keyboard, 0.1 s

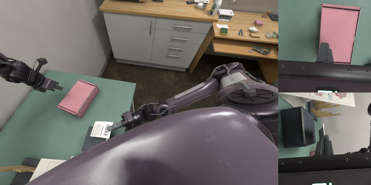R -138 560 116, -92 9 -37, -11 -99 1, 0. L -440 529 330, 11 96 26, 93 0 -37, 0. Base. Head -26 60. Camera 1515, 0 87 50, 100 0 0

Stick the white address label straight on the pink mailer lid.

R> a18 w20 e1 x1 L> f1 w1
